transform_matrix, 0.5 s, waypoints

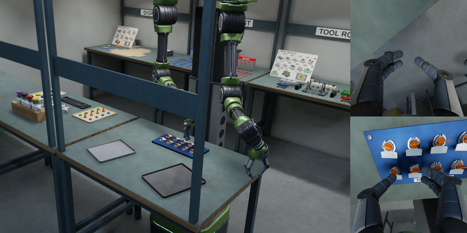R 219 123 885, 0 -2 -100, -2 -100 2, 52, tips 0 -35 146, 12 34 147, -12 34 147. L 378 580 913, 0 0 -100, -75 66 0, 24, tips 0 21 145, 12 -20 147, -12 -20 146. Base. Camera 1707 1076 1727, -75 -55 -37, -60 80 4
right matrix: 1.000 -0.025 0.004 0.219 -0.024 -0.999 -0.021 0.123 0.005 0.021 -1.000 0.885; gripper: 0.052; thumb: 0.000 -0.035 0.146; index: 0.012 0.034 0.147; middle: -0.012 0.034 0.147
left matrix: -0.662 -0.749 0.000 0.378 -0.749 0.662 0.000 0.580 0.000 -0.001 -1.000 0.913; gripper: 0.024; thumb: 0.000 0.021 0.145; index: 0.012 -0.020 0.147; middle: -0.012 -0.020 0.146
base: 0.000 0.000 0.000

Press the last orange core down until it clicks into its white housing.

right matrix: 1.000 -0.025 0.002 0.216 -0.024 -0.999 -0.020 0.116 0.003 0.020 -1.000 0.859; middle: -0.012 0.033 0.147
left matrix: -0.662 -0.749 0.002 0.378 -0.749 0.662 0.001 0.579 -0.002 -0.001 -1.000 0.912; thumb: 0.000 0.020 0.145; index: 0.012 -0.021 0.147; middle: -0.012 -0.019 0.146
